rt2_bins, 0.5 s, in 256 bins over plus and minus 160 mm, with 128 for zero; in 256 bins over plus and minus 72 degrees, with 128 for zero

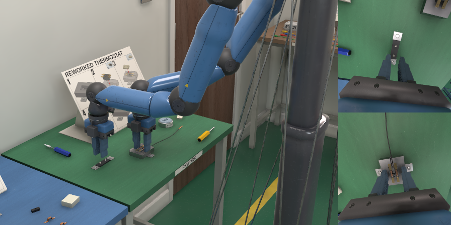R 437 123 29, 0 0 -100, -100 -1 0, 36. L 506 276 53, 0 0 -100, -100 0 0, 22. Base. Camera -571 1480 916, 50 -76 -41, -84 -55 1

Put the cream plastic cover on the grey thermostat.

0 129 127 146 128 128 128 158 128 128 128 128 128 128 197 128 128 128
